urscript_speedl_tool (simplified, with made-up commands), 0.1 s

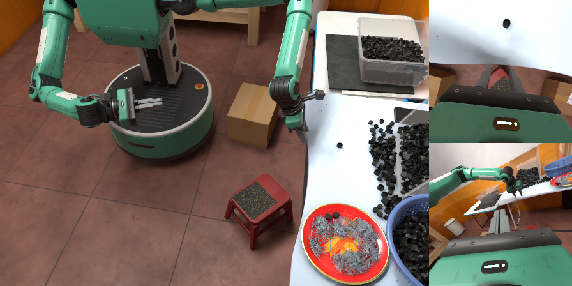R -214 718 756, 98 5 19, 17 25 -95, 2. L 258 878 744, 41 91 -10, -21 -1 -98, 40. Camera 920, -4 77 63, 100 6 0

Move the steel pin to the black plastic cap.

right: speedl(in_tool([0.000, 0.000, 0.000, 0.00, 0.00, 0.00]), a=5)
right: rq_move(246)
left: speedl(in_tool([0.146, -0.001, 0.082, 0.00, 0.00, 0.00]), a=5)
left: rq_move(162)
